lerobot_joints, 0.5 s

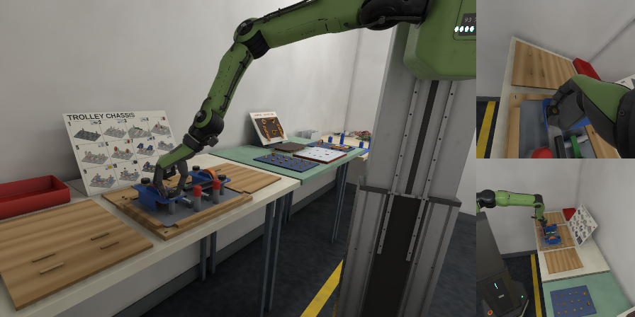R joints -57 75 82 -22 119, 225 -637 91, 0 0 -100, 61 -79 0, 17, tips 14 30 124, 24 63 125, 7 61 125, -11 43 56. Torso joints 907. Base. Camera 803 -223 383, -90 -34 -26, -37 93 6
{"j1.pos": -57.1, "j2.pos": 75.2, "j3.pos": 82.4, "j4.pos": -21.9, "j5.pos": 119.0, "grip.pos": 18, "thumb_x.pos": 14.1, "thumb_y.pos": 29.7, "thumb_z.pos": 124.0, "index_x.pos": 23.7, "index_y.pos": 62.8, "index_z.pos": 124.8, "middle_x.pos": 6.5, "middle_y.pos": 61.5, "middle_z.pos": 124.6, "ring_x.pos": -10.7, "ring_y.pos": 42.8, "ring_z.pos": 55.7, "t1.pos": 907.1, "forward.pos": 0.0, "left.pos": 0.0, "turn_left.pos": 0.0}

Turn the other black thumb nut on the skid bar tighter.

{"j1.pos": -57.1, "j2.pos": 75.4, "j3.pos": 82.4, "j4.pos": -21.9, "j5.pos": 119.1, "grip.pos": 26, "thumb_x.pos": 13.8, "thumb_y.pos": 25.6, "thumb_z.pos": 124.2, "index_x.pos": 24.0, "index_y.pos": 66.9, "index_z.pos": 125.1, "middle_x.pos": 6.1, "middle_y.pos": 65.6, "middle_z.pos": 124.9, "ring_x.pos": -10.8, "ring_y.pos": 42.8, "ring_z.pos": 55.7, "t1.pos": 907.0, "forward.pos": 0.0, "left.pos": 0.0, "turn_left.pos": 0.0}
